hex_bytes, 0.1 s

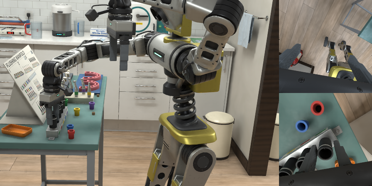R -319 560 1351, 0 100 0, -30 0 -96, 38. L -51 236 1029, 0 100 0, -30 0 95, 110. Base. Camera 626, 1 30 95, 100 -5 0

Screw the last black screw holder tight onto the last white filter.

8008008007FE80069FFF4800800800800800800000800800800
